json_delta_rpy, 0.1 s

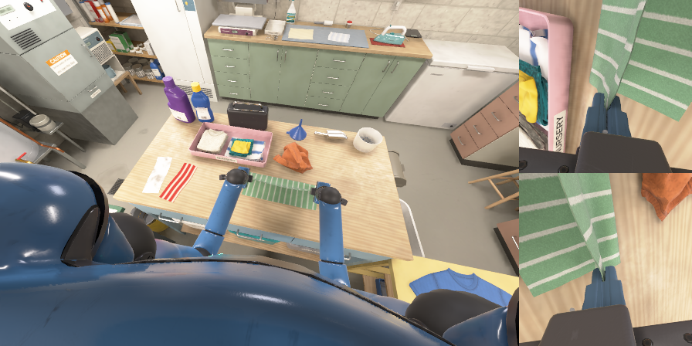R 528 -184 74, 53 -1 -85, 85 -1 53, 2. L 534 178 72, 54 0 -84, -84 1 -54, 5. Base. Camera 98 15 851, 52 11 -85, 21 -98 0

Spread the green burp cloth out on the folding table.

{"right": {"position": {"x": -5.8, "y": 0.2, "z": -4.7}, "rotation": {"roll": 0.1, "pitch": -1.5, "yaw": 0.0}, "grip": 0.00}, "left": {"position": {"x": -5.4, "y": 0.4, "z": -4.8}, "rotation": {"roll": 0.1, "pitch": -1.5, "yaw": 0.0}, "grip": 0.00}}
